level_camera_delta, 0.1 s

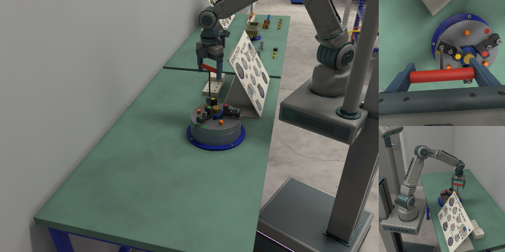R 61 594 1299, 0 100 0, 67 0 -74, 95. Base. Camera 1679, -2 55 84, 100 4 0

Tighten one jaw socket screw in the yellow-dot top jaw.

R500500500500448500490 B500500500
